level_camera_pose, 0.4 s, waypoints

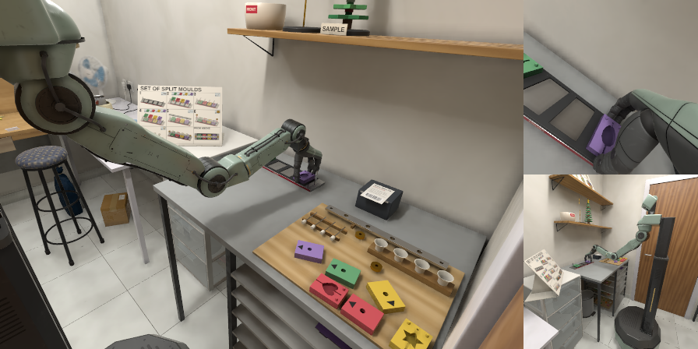R 199 562 1038, 2 100 2, 72 -2 69, 74, tips 19 9 149, 31 102 150, 8 102 150, -13 52 67. Base. Camera 594, 2 48 88, 100 -3 0
R550641510502600502572498569074t500500500i500500500m500500500r500500500 B500500500

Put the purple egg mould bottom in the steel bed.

R552635506502600502576498565080t500497500i500503500m500503500
